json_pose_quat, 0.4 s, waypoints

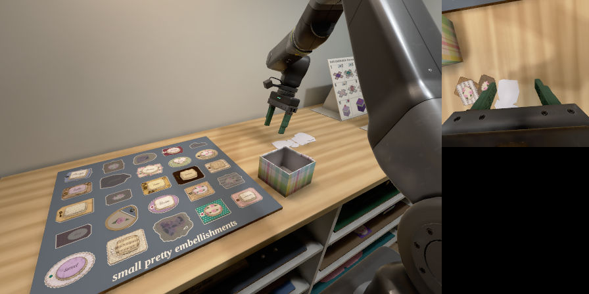R 637 -252 74, 1 28 -96, 100 -6 -1, 75. Base. Camera 85 276 403, 77 -41 -49, -48 -88 -1
{"arm": {"position": [0.637, -0.252, 0.074], "rotation": [0.099, -0.721, -0.679, -0.100], "gripper": 0.075}, "base": [0.000, 0.000, 0.000]}

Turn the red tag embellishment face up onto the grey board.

{"arm": {"position": [0.598, -0.360, 0.054], "rotation": [0.126, -0.711, -0.680, -0.124]}}
